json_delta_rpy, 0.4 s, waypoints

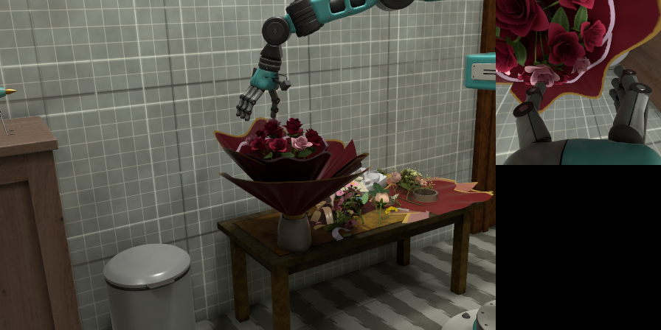R 433 617 405, 21 18 -96, -22 97 13, 95, tips 0 -55 122, 19 54 123, 0 54 123, -19 54 123. Camera -714 1235 604, 86 -43 -25, -46 -89 -6

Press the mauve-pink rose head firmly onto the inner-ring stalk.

{"arm": {"position": {"x": 0.3, "y": 2.6, "z": 3.7}, "rotation": {"roll": 0.6, "pitch": -0.3, "yaw": 0.1}, "thumb": {"thumb_x": 0.0, "thumb_y": 1.0, "thumb_z": 0.2}, "index": {"index_x": 0.0, "index_y": 0.4, "index_z": -0.1}, "middle": {"middle_x": 0.0, "middle_y": 0.4, "middle_z": -0.1}, "ring": {"ring_x": 0.0, "ring_y": 0.9, "ring_z": -0.1}}}
